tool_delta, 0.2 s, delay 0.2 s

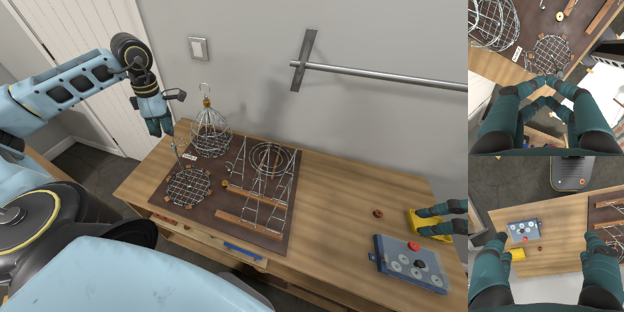R 404 315 76, 0 100 0, -87 0 50, 112, tips 19 -66 131, 19 66 131, -19 66 131, -19 -66 131. L -214 361 399, 1 100 -1, 20 -1 -98, 0, tips 19 6 130, 19 -7 130, -19 -6 130, -19 5 130. Base. Head 30 50. Camera 663, 0 77 64, 100 0 0

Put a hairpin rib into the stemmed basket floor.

R500500500 L497498504500500503500t500489495i500519489m500516491r500483491 B500500500
